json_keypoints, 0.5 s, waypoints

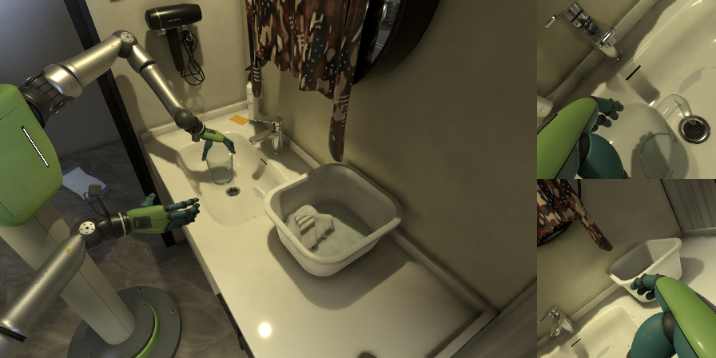R 474 51 1044, 17 93 -34, 99 -15 9, 96, tips 15 -23 118, 21 116 118, 4 117 120, -13 116 116, -28 114 95. L 454 503 846, -1 1 -100, -87 -49 0, 96, tips 16 18 121, 22 -115 120, 5 -110 124, -12 -104 123, -28 -99 105. Camera 827 -497 1653, -12 73 -67, 99 14 -2
{"right": {"points": [453.7, -60.2, 1084.9, 416.8, 59.3, 1039.0, 531.1, 42.5, 1049.6], "thumb": [15.0, -22.6, 117.7], "index": [21.2, 115.6, 118.2], "middle": [4.2, 116.7, 119.6], "ring": [-13.1, 116.4, 115.9], "little": [-28.1, 113.8, 95.3]}, "left": {"points": [455.2, 501.8, 966.0, 403.6, 474.7, 846.1, 504.9, 531.2, 845.9], "thumb": [16.2, 18.0, 120.9], "index": [21.8, -115.1, 120.1], "middle": [4.6, -110.1, 124.4], "ring": [-11.9, -104.0, 122.9], "little": [-27.5, -99.3, 105.0]}}

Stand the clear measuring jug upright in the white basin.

{"right": {"points": [453.7, -60.3, 1084.9, 416.7, 59.2, 1039.0, 530.9, 42.3, 1049.6], "thumb": [14.1, -22.0, 117.3], "middle": [4.2, 116.7, 119.7], "ring": [-13.3, 116.3, 116.1], "little": [-28.1, 114.0, 95.3]}, "left": {"points": [455.2, 501.6, 966.7, 403.7, 474.5, 846.8, 505.0, 531.1, 846.6], "thumb": [11.6, -6.1, 123.8], "index": [19.5, -75.9, 128.7], "middle": [4.5, -92.6, 126.0], "ring": [-10.2, -97.4, 124.3], "little": [-28.0, -100.4, 103.8]}}
